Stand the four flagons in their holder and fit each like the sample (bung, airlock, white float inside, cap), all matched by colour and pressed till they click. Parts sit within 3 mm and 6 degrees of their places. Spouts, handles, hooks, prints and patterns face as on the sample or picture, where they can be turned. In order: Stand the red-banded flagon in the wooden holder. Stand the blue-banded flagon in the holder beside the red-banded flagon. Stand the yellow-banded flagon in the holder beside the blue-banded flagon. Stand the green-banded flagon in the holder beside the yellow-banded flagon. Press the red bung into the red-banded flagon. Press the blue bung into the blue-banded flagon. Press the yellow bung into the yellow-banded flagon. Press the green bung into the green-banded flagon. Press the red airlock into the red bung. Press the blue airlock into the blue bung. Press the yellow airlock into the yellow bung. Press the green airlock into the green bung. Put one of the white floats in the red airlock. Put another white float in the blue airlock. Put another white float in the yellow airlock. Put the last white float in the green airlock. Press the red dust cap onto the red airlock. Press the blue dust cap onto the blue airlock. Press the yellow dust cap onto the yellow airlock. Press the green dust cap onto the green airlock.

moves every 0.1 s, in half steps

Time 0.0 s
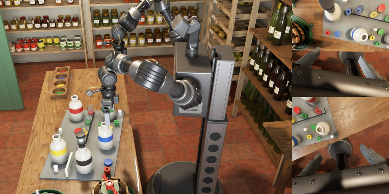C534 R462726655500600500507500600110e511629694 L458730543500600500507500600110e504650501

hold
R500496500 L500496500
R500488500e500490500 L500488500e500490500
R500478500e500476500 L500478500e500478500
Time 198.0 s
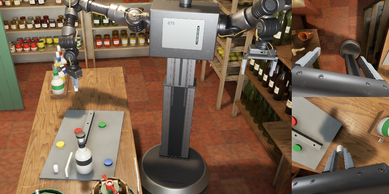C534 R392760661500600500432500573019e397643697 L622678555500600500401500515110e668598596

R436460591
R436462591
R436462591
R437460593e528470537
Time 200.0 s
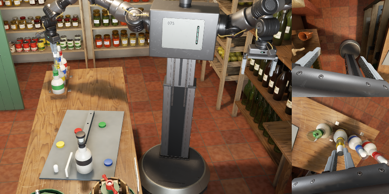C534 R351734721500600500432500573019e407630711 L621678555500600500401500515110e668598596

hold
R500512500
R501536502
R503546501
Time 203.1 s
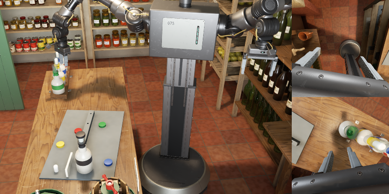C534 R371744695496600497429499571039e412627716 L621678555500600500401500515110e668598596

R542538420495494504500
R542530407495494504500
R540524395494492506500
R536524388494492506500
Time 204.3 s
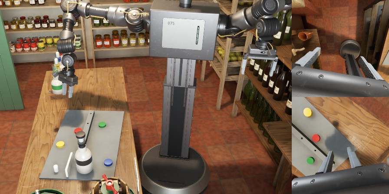C534 R386760628486597480418500557039e394650690 L622678554500600500401500515110e668598596

R503522382489490506500
R501522384490492507500
R501522382492492507500
R499522383491490505500
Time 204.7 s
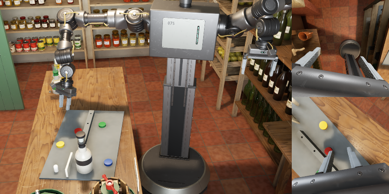C534 R386765604484595473414500552039e391661675 L622678555500600500401500515110e668598596

R497522384491490505500
R497520384491492505500
R498520381491492505500e508542413
R499520383491492505500
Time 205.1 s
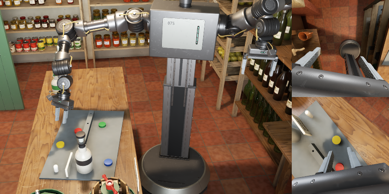C534 R386769580483592466411500546039e392672658 L621678555500600500401500515110e668598596

R499520383491492505500
R501522384491492505500
R501522384491494505500
R503522384491494505500
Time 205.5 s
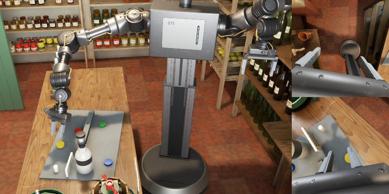C534 R386773558482590461409500542039e397680640 L622678554500600500401500515110e668598596

R506522385493494504500
R510522386493494504500
R512520391495494504500e559528402
R512518406496496501500e563522407
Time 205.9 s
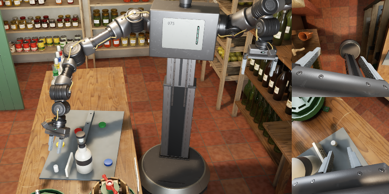C534 R388778535482588456407500538039e407688620 L622678554500600500401500515110e668598596

R510516426496498501500
R508520451
R504518474
R501508491498500501500
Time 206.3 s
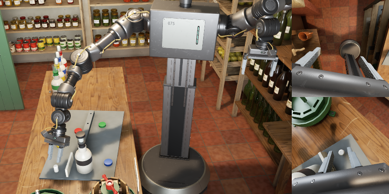C534 R390782523482587454407500537039e418692608 L622679554500600500401500515110e668598596

hold
R499500503
hold
R500504500
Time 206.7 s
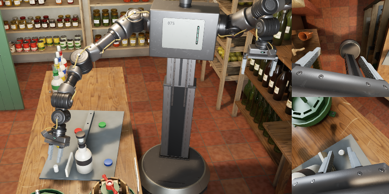C534 R389782523482587454407500537039e418692608 L622678555500600500401500515110e668598596

R500524500
R500544500
R500548500
R500536500501500502500
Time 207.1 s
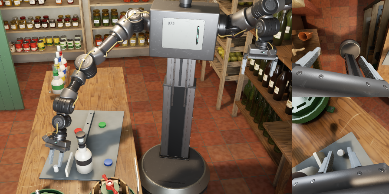C534 R389789523482587454407500537039e424697605 L622678555500600500401500515110e668598596

R500520500
hold
hold
R501498502500500500476
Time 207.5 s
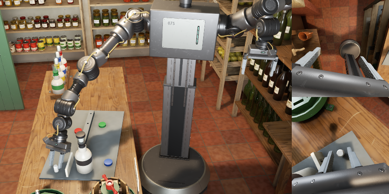C534 R389791523481587454407500537039e427699603 L622678555500600500401500515110e668598596

hold
R500500500
hold
hold
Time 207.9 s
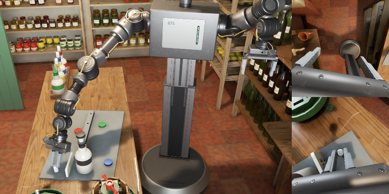C534 R389791523481587454407499537019e426699603 L622678555500600500401500515110e668598596

R500500500500500500493
R500500500500500500504
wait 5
R498480507
R496460520
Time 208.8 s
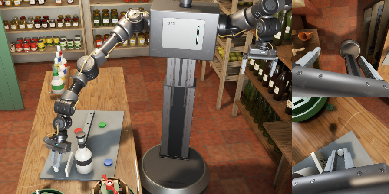C534 R390790523481587454407499537020e425698605 L622679554500600500401500515110e668598596

R487450552
R484456583e407456598
R476462604e413456609
R478468610e428458611
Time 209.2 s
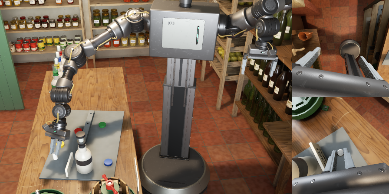C534 R387782535481587454407499537020e406689623 L622678554500600500401500515110e668598596

R477472614e439462607
R479474612e451460604
R477474612e459456603
R478472610e467452596
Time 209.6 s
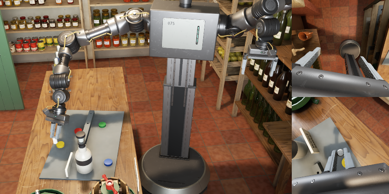C534 R382776558481587454407499537020e396681645 L622679554500600500401500515110e668598596

R477472612
R477472612
R477472612499502498500
R478472610
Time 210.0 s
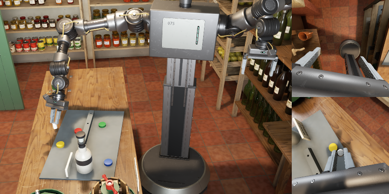C534 R377769584481587454407500537020e391670665 L621678555500600500401500515110e668598596

R478472610
R478472610
R478472610
R476472610
